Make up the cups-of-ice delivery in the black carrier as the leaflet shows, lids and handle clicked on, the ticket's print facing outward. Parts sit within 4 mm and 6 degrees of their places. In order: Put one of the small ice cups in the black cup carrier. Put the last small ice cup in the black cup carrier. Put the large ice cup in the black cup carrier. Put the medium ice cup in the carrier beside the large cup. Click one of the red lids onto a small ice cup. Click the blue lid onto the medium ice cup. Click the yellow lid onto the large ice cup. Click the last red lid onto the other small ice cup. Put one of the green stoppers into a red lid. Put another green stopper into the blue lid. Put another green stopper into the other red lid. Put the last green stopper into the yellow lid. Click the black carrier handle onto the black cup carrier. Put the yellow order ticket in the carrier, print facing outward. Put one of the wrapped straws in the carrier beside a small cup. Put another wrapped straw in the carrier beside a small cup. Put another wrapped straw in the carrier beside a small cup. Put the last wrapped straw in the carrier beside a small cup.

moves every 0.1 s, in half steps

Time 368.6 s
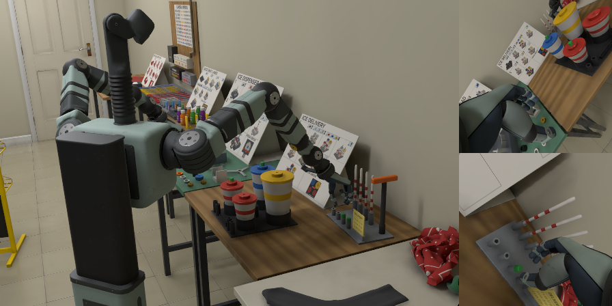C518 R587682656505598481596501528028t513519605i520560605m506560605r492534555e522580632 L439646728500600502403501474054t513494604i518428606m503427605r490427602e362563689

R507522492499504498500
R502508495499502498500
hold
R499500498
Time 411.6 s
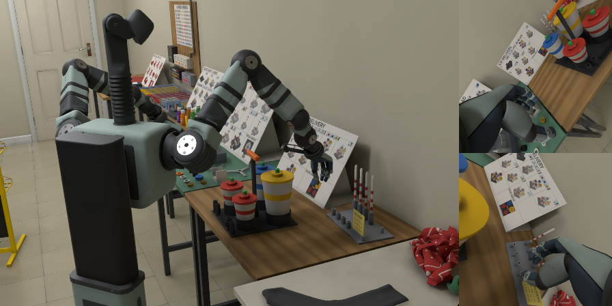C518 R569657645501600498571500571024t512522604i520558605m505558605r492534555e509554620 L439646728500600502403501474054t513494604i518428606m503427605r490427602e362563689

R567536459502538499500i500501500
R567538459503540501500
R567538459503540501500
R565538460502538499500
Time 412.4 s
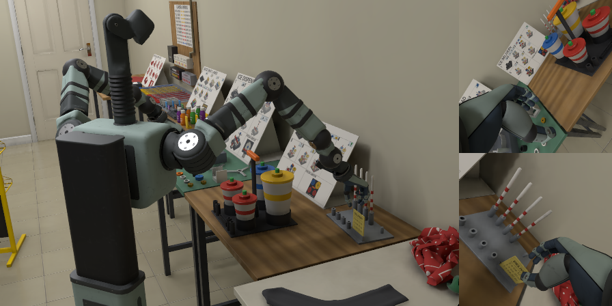C518 R594672631500600500595500530026t512520604i520559605m505558605r492534556e525570620 L440646728500600502403501474054t513494604i518428606m503427605r490427602e362563689

R507506492
R501500497499502498500
hold
hold
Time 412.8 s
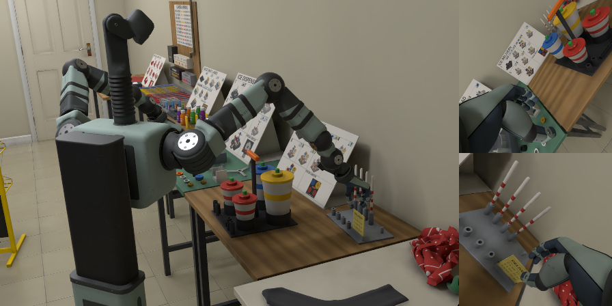C518 R595673630500600500596500528026t512520604i520559605m505558605r492534556e525571620 L439646728500600502403501474054t513494604i518428606m503427605r490427602e362563689

hold
hold
R497498499
R496498500
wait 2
R497496499
hold
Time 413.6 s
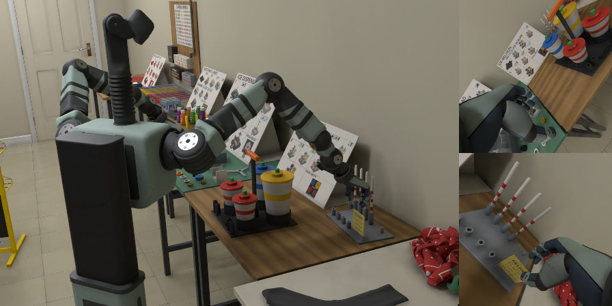C518 R594673630500600500596500528026t512520604i520559605m505558605r492534556e525571621 L439646728500600502403501474054t513494604i518428606m503427605r490427602e362563689

R499500498501500502500t500502500i500499500m500498500
R505512502500500504500t500505500i500495500m500495500
R509524504500502504500m500495500
R506534504t500504500i500495500m500495500
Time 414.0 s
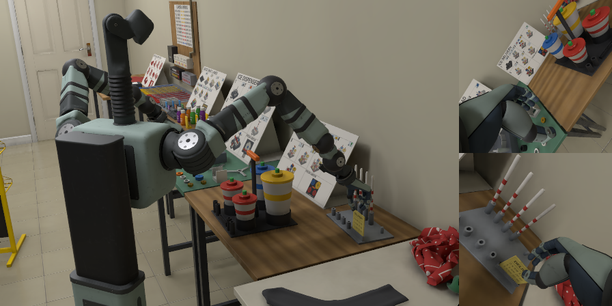C518 R596676631498600500596502527017t512525604i520554605m505554605r492534556e527574620 L439646728500600502403501474054t513494604i518428606m503427605r490427602e362563689

R500538500501500502500t500504500i500495500m500495500
R497526499t500504500i500495500m500495500
R497510499t500504500i500495500m500495500
R497502499t500504500i500495500m500494500
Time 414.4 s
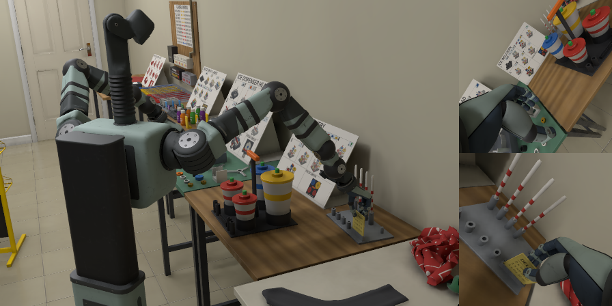C518 R596681631497600500596503528007t512529604i520549605m505548606r492534556e529578621 L439646728500600502403501474054t513494604i518428606m503427605r490427602e362563689

Rt500504500i500495500m500494500
Rt500504500i500494500m500495500
Rt500504500
Rt501504499i499498499m500497498
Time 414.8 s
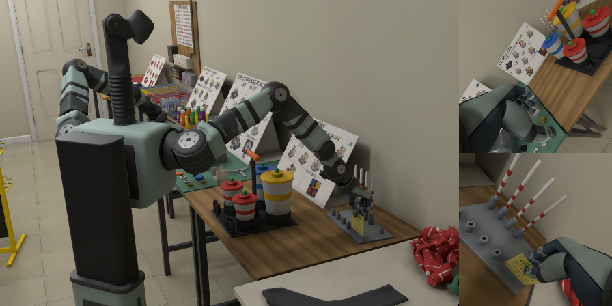C518 R596681631497600500596503528000t512531605i521544606m505544606r492534556e529578621 L439646728500600502403501474054t513494604i518428606m503427605r490427602e362563689

Rt501511496i498496498m499495497r500500498
Rt502517493i498494496m499492495
Rr500500497
Rt502516493i498492496m499491495
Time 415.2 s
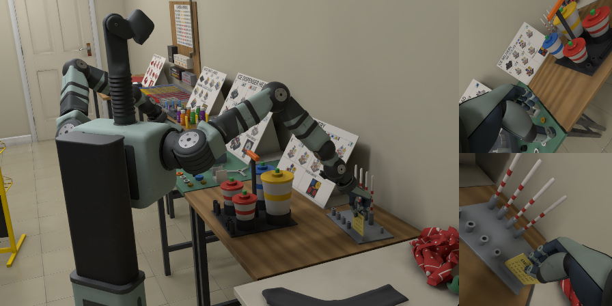C518 R596682631497600500596503528000t513533604i520544605m505544605r492534553e529578621 L439646728500600502403501474054t513494604i518428606m503427605r490427602e362563689

Ri498492497r500500498
Rr500500498
Rr500500498e506496486
R499496498e515490463
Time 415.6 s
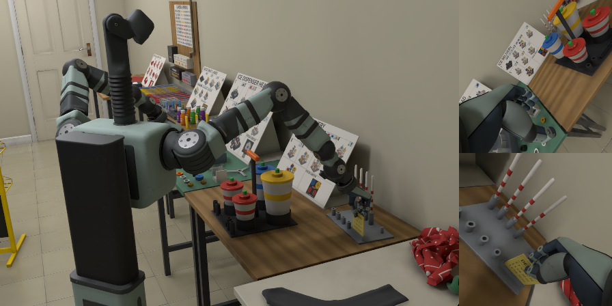C518 R596682631497600500596503528000t512533604i520543605m503543605r492534551e530578620 L439646728500600502403501474054t513494604i518428606m503427605r490427602e362563689

Rr500500498e522490446
R498496496e522494442
Re521498440
Rm502491495r500501498e520504443
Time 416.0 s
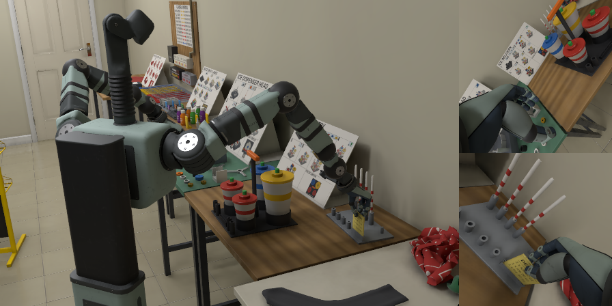C518 R596682631497600500596503528000t512533604i520543605m503543605r492534549e534576607 L439646728500600502403501474054t513494604i518428606m503427605r490427602e362563689

R499496498e520510443
Re518514444
Re518520446
R496496497499502498500t501517493m498492496r500501499e516524447
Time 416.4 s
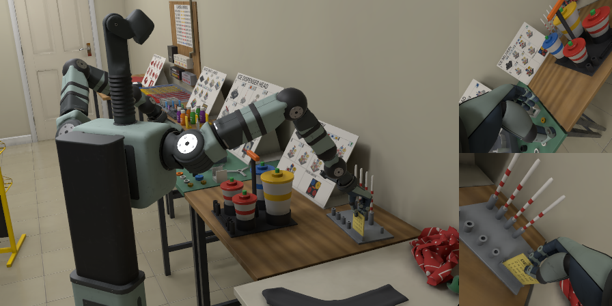C518 R596682631497600500596503528000t513533604i520543605m507543605r492535548e538579594 L439646728500600502403501474054t513494604i518428606m503427605r490427602e362563689

R496496497e516530447
Re513532451
Re513540455
R498498496498500501500e511542459
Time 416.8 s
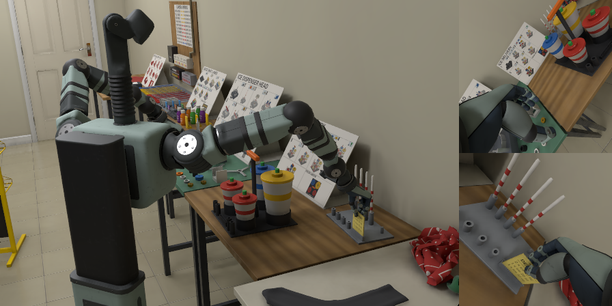C518 R596682631497600500596503528000t512533604i520543605m506543605r492536547e541585583 L439646728500600502403501474054t513494604i518428606m503427605r490427602e362563689

Re508542462
Re505540466
Re503540471
R496498497e503542476
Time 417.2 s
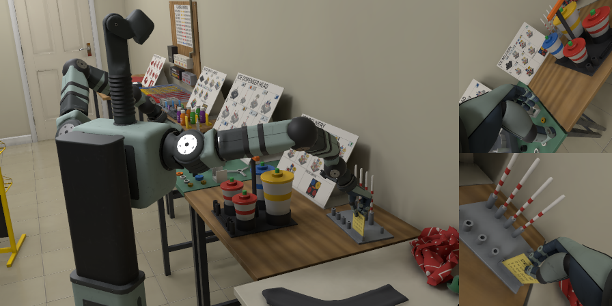C518 R596682631497600499596503528000t512533604i520543605m506543605r492536547e542594575 L439646728500600502403501474054t513494604i518428606m503427605r490427602e362563689

Re502536481
R498490496e499524485
R498466496e497510486
R496442497i498494498m498490495
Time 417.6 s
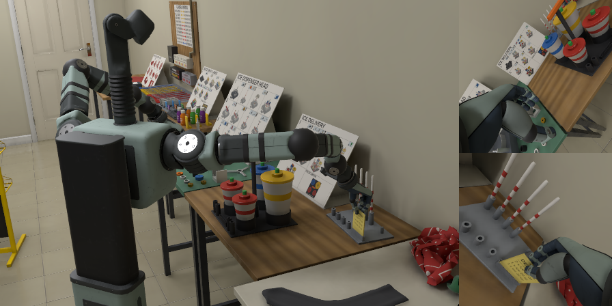C518 R596677631497600499596503528000t512533604i520543605m506543605r492536547e542601570 L440646728500600502403500475054t513494604i518428606m503427605r490427602e362563689

R495420498
R495408498
R495396498i499491497m502492496
R495390498
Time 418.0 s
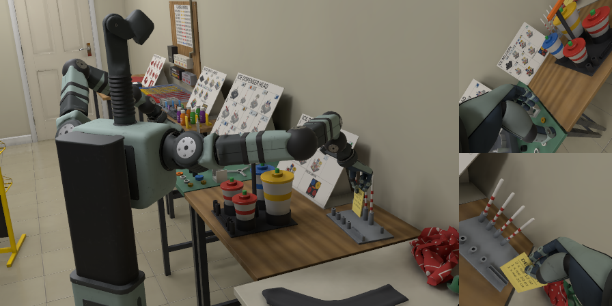C518 R596658631498600500596502528000t512533604i520544606m504542605r492536547e541598567 L439646728500600502403501474054t513494604i518428606m503427605r490427602e362563689

R489388501
R478392505500500500500
R457402513
R437418521500498500500
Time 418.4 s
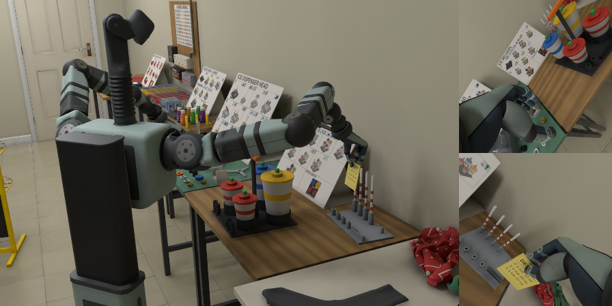C518 R590636633498600500596502528000t512533604i521543606m506543606r492536547e540590568 L439646728500600502403501474054t513494604i518428606m503427605r490427602e362563689

R416442529
R402466532
R394486534500500500500
R392496535502500499500e474432524
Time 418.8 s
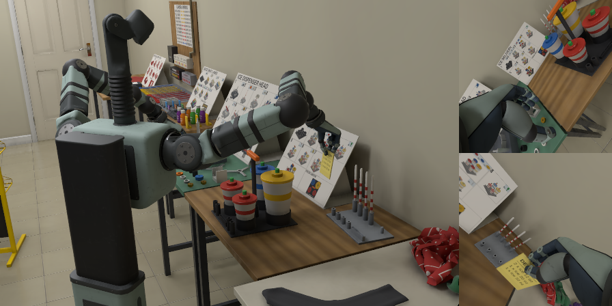C518 R569630640498600500596502529000t512533604i521543606m506543606r492536547e536578571 L439646728500600502403501474054t513494604i518428606m503427605r490427602e362563689

R395502535e465420533
R395502535500498500500e453410544
R393502536500498500500e440410555
R390502535e441424561
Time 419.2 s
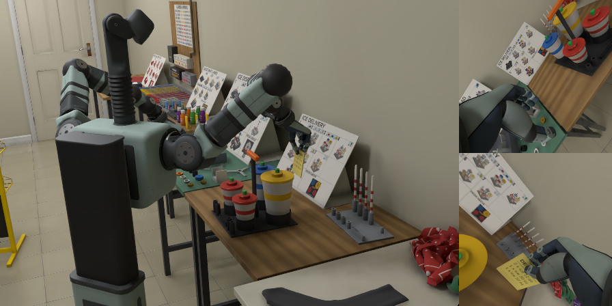C518 R547631648499600499596501529000t512533604i521543606m506543606r492536547e526559579 L439646728500600502403500474054t513494604i518428606m503427605r490427602e362563689

R390502535
R393502536
R395502535503498501500
R395504535t501516494i497493497m499490495
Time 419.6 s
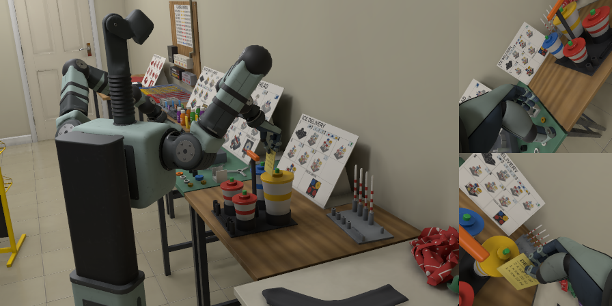C518 R525632655499600500595501530000t512533604i521543606m506543606r492536547e515548594 L439646728500600502403501474054t513494604i518428606m503427605r490427602e362563689

R394508534
R394514534
R396526533e437494584
R402540532e440506589
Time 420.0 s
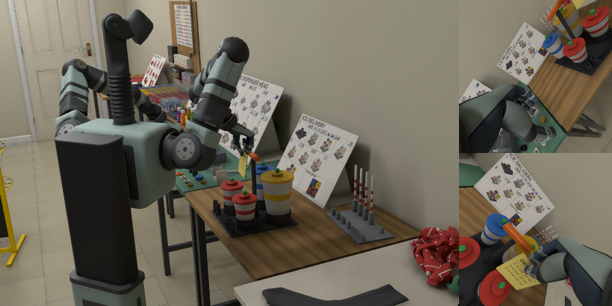C518 R503637662499600500595501530000t512532604i520543605m507543606r492536547e500544610 L439646728500600502403501474054t513494604i518428606m503427605r490427602e362563689

R412554529501498502500e439518592
R421568525e440530593
R436584519e445546595
R449594515e453558593
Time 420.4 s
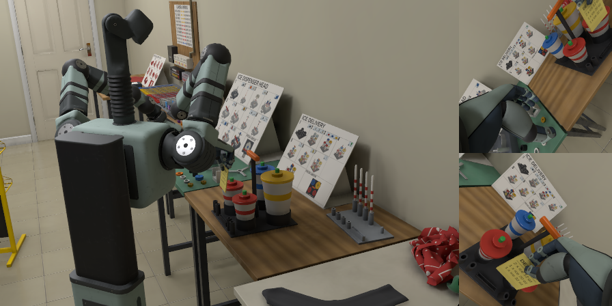C518 R487652668499600500595501530000t512532604i520543605m507543606r492536547e487550630 L439646728500600502403501474054t513494604i518428606m503427605r490427602e362563689

R464598509502498499500e461568587
R478592505t502517493i498494497m497490493
R489576501
R496556497
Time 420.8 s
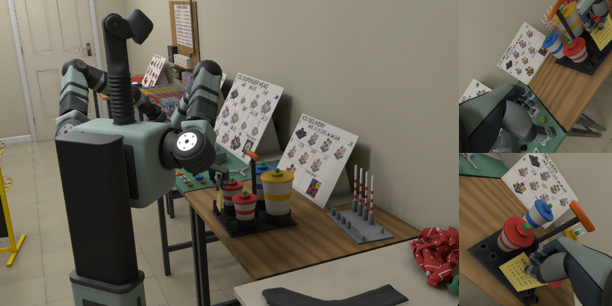C518 R483671669500600500595500531000t513533604i520544605m504542605r492536547e479564645 L439647728500600502403501474054t513494604i518428606m503427605r490427602e362563689

R501536497m500492495e505536524
R501520497e513526516
hold
hold
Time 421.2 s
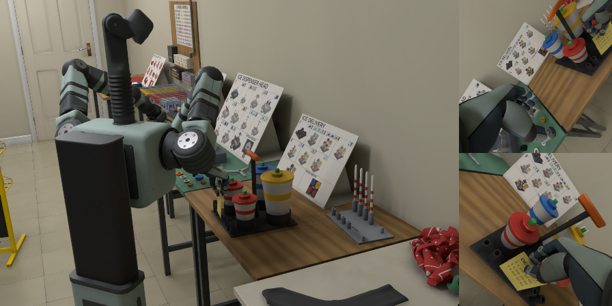C518 R483674669500600500595500531000t513533604i520544605m507542605r492536547e480569649 L439646728500600502403501474054t513494604i518428606m503427605r490427602e362563689

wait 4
R503500496
Rt500516494m497491495
R503500496
hold
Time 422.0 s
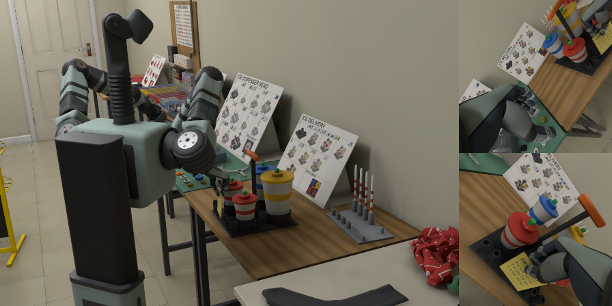C518 R483674669500600500595500531000t513533604i520544605m504543605r492536547e480569649 L439646728500600502403501474054t513494604i518428606m503427605r490427602e362563689

hold
R504504496503492496500
R506508495503484492500
R506510495504480489500
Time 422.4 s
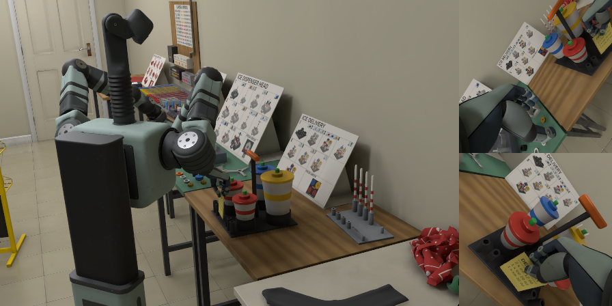C518 R484675669503600501593497536000t512533604i519544605m503543605r492536547e479570650 L439646728500600502403501474054t513494604i518428606m503427605r490427602e362563689

R506510495504482491500
R504508494504488494500
R502504495
hold
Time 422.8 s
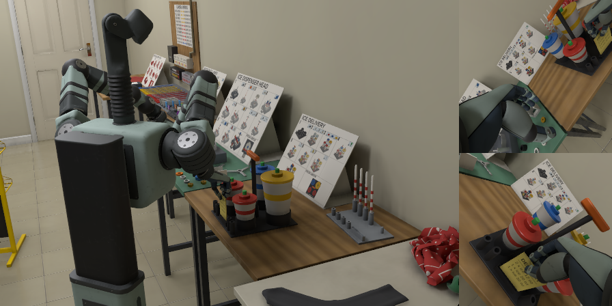C518 R485677668507600504589492544000t512533604i519544605m503543605r492536547e476572651 L439646728500600502403501474054t513494604i518428606m503427605r490427602e362563689

Rm501492496
hold
hold
R502502499
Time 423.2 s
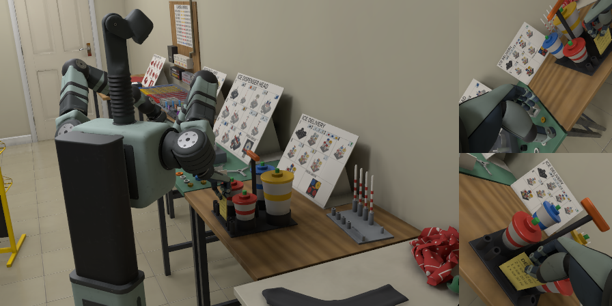C518 R485677668507600504589492544000t512533604i519544605m505543606r492536547e476572651 L439646728500600502403501474054t513494604i518428606m503427605r490427602e362563689

R501504502
R501506502
R502506499
R500508496
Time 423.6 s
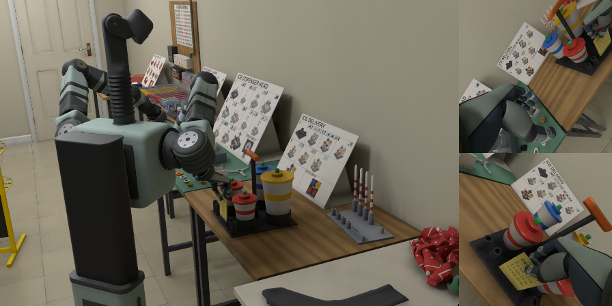C518 R485678669507600504589492544000t512533604i520544605m505543606r492536547e476573652 L439646728500600502403501474054t513494604i518428606m503427605r490427602e362563689

R500508496
R501512497
R501514497
R501514497
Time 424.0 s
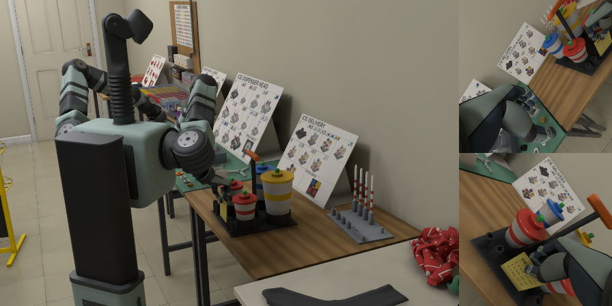C518 R485681669507600504589492544000t512533604i520545606m505543605r492536547e475576653 L439646728500600502403501474054t513494604i518428606m503427605r490427602e362563689

R501512497
hold
Rt500515494m499491495
hold
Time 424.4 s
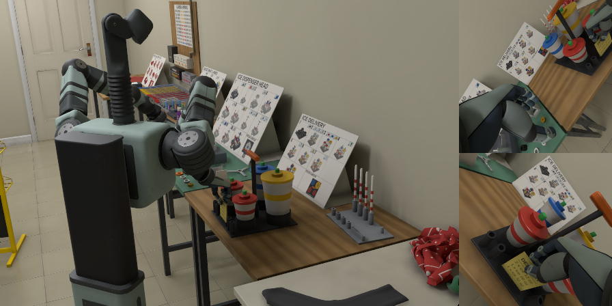C518 R485682669508600504589491544000t512533604i520545606m505543605r492536547e475577654 L439646728500600502403501474054t513494604i518428606m503427605r490427602e362563689

hold
Rt500508497i499496498m501495497
R500500496t501500500i501500500m501500500
Rt500499500i500501500m501501500
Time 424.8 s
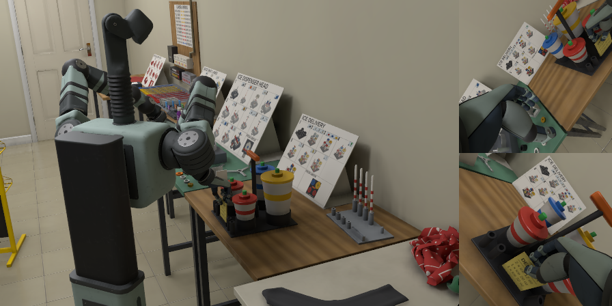C518 R485682669507600504589492544000t513532604i520545606m504544606r492536547e475577654 L439646728500600502403501474054t513494604i518428606m503427605r490427602e362563689

Rm500501500
Rt500499500i499501500m500501500
R501494497i500501500m500501500
R501468497t500495500i500506500m500505500
R501438497t500492500i500508500m500510500r500499504
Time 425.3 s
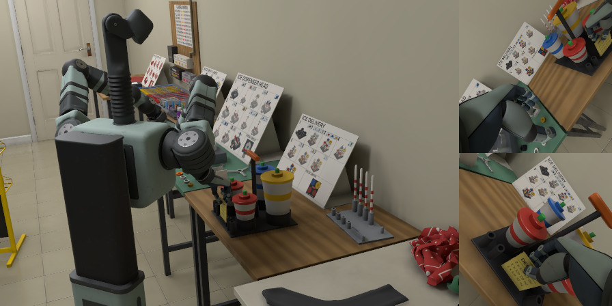C518 R485680669507600504589492544004t513530604i520548606m504546606r492536547e475575653 L439647728500600502403501474054t513494604i518428606m503427605r490427602e362563689

R503410496t500492500i500509500m501510500r500498506
R505396497501498502500t500495500r500498507e541414434
R517392498499496503500
R533396499r500500503
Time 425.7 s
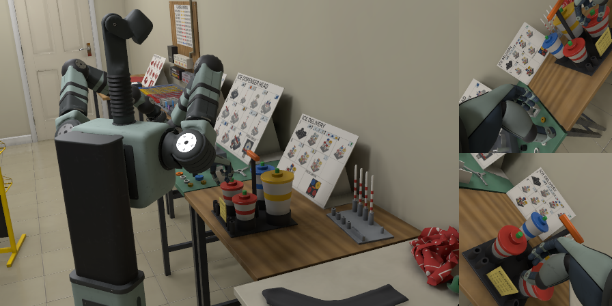C518 R486659669506600504589493546021t512523604i520556606m505556606r492533554e482557639 L439646728500600502403501475054t513494604i518428606m503427605r490427602e362563689

R554404500498498501500
R568414501
R579422500498498501500
R586428501
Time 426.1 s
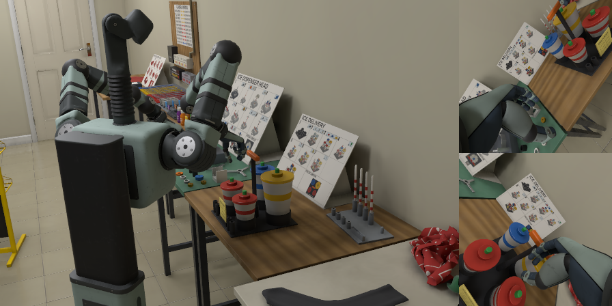C518 R497643669505600503588494547021t513522604i520557606m505556606r492534555e497546619 L439646728500600502403501474054t513494604i518428606m503427605r490427602e362563689

R590434501500496500500
R595442501500496500500e568510430
R599454501498498501500e563520443
R605466503498498501500
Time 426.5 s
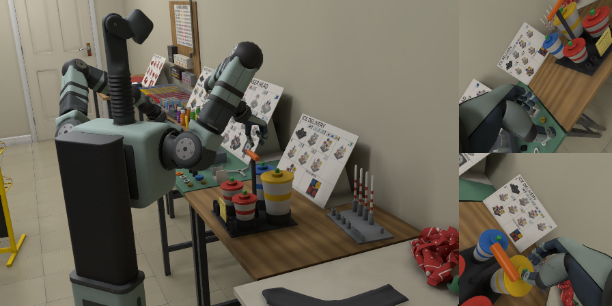C518 R519629671503600503587496549021t513522604i520557606m505556606r492534555e511548603 L439646728500600502403501474054t513494604i518428606m503427605r490427602e362563689

R606482505498496501500
R607494504
R607508504500498500500i500499500
R607516504500496500500
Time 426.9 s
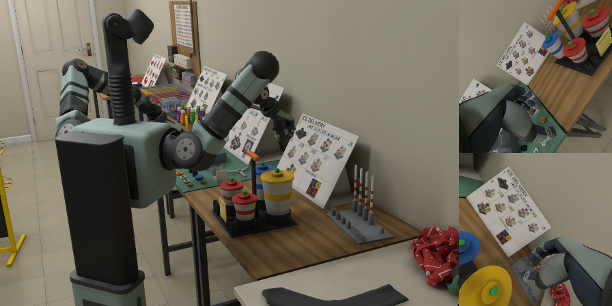C518 R542627672502600502586497551021t513522604i520557606m505556606r492534555e521554596 L439646728500600502403501474054t513494604i518428606m503427605r490427602e362563689

R605520503498496501500
R605522503
R604524506500498500500
R604524506500496500500
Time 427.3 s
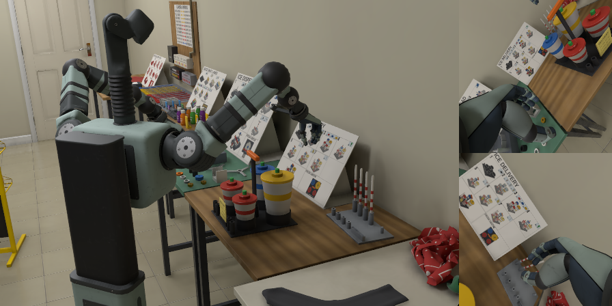C518 R565632674501600501585498553021t513522604i520556606m505556606r492534555e528561597 L439646728500600502403501474054t513494604i518428606m503427605r490427602e362563689

R603522504
R603522504500498500500
R604524506500498500500
R600524508501498502500
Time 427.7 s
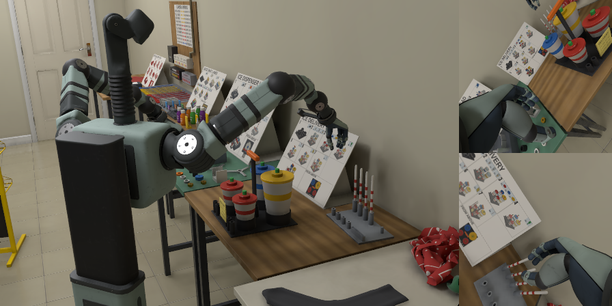C518 R588638675500600500583500555021t513522604i520556606m505556606r492534555e532570604 L439646728500600502403501474054t513494604i518428606m503427605r490427602e362563689

R592534505501498502500
R578544503500498500500
R547544501
R521538501502498499500
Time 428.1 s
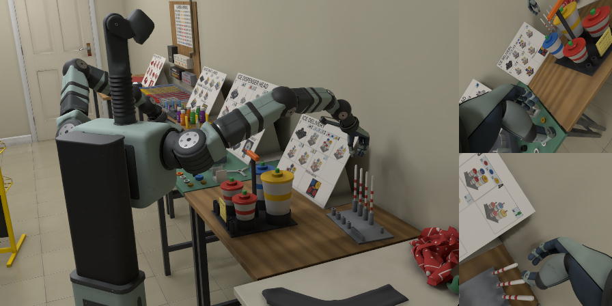C518 R605646676499600499582501557021t513522604i520556606m505556606r492534555e534582614 L440646728500600502403500474054t513494604i518428606m503427605r490427602e362563689

R504524498
R498512496
hold
hold
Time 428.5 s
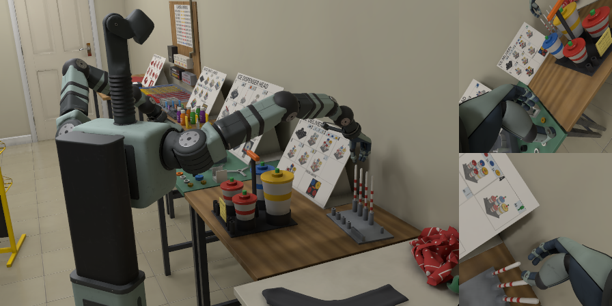C518 R606650676499600500582500557021t513522604i520556606m505556606r492534555e535585614 L439646728500600502403501474054t513494604i518428606m503427605r490427602e362563689

hold
hold
hold
R493496499
R491496500
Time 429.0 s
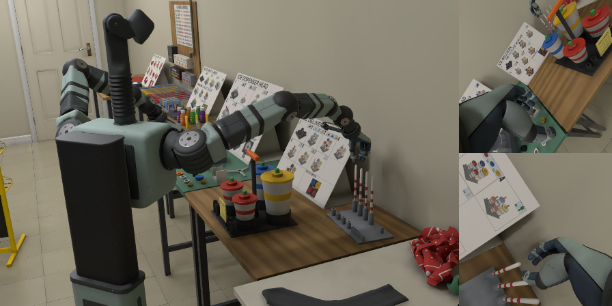C518 R605650676499600500582500557021t513522604i520556606m505556606r492534555e535584614 L439646728500600502403501474054t513494604i518428606m503427605r490427602e362563689

hold
hold
hold
R494508505499500498500
R488518513
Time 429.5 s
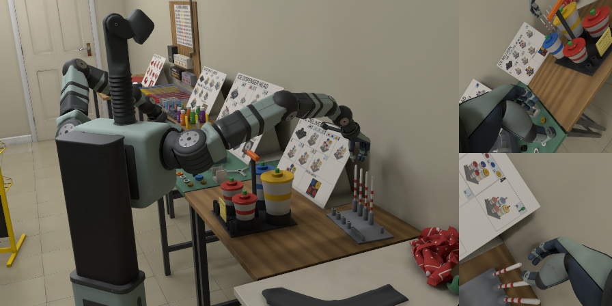C518 R605651677500600500582500557021t513522604i520556606m505556606r492534555e535584615 L439646728500600502403501474054t513494604i518428606m503427605r490427602e362563689

R489530510499498498500
R495538503
R497528499
R498512496
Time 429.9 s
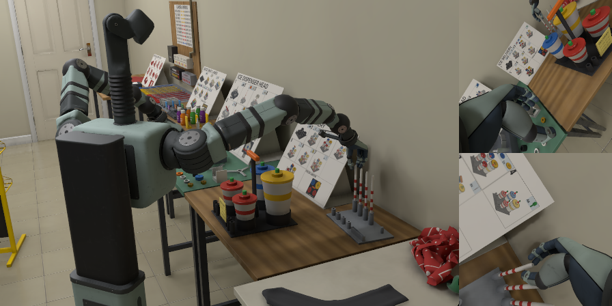C518 R604658679500600499581500558021t513522604i520556606m505556606r492534555e535588616 L439646728500600502403501474054t513494604i518428606m503427605r490427602e362563689

hold
R496498497
hold
hold
hold
